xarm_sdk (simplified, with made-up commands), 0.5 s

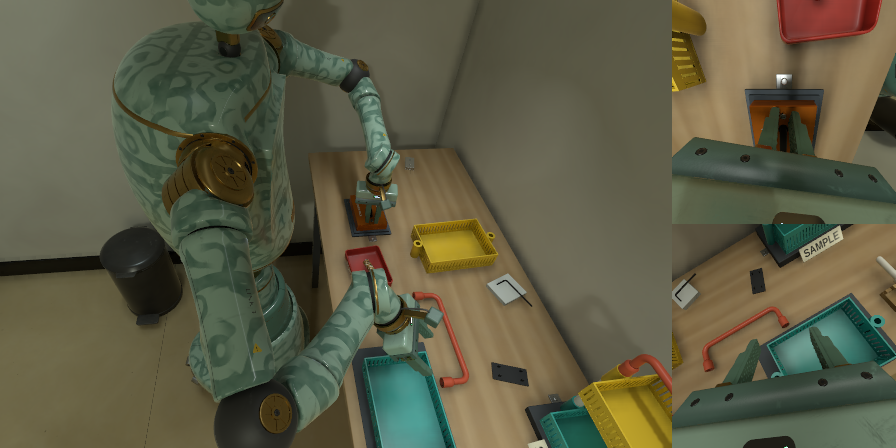R 434 -322 141, 63 -13 -77, -19 -98 1, 69. L 369 129 48, 1 -1 -100, -100 9 -1, 15. Base. Camera 209 -665 861, 5 68 -73, 100 0 7
right.set_servo_cartesian([434.2, -321.7, 141.0, 179.5, -39.7, -10.7])
right.set_gripper_position(533)
left.set_servo_cartesian([368.8, 129.2, 48.4, -179.4, -0.5, -95.0])
left.set_gripper_position(118)
base.move(0.0, 0.0, 0.0)

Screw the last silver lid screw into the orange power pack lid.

right.set_servo_cartesian([434.2, -321.7, 141.1, 179.5, -39.7, -10.7])
left.set_servo_cartesian([373.6, 132.0, 64.8, -176.3, -3.2, -88.0])
left.set_gripper_position(104)
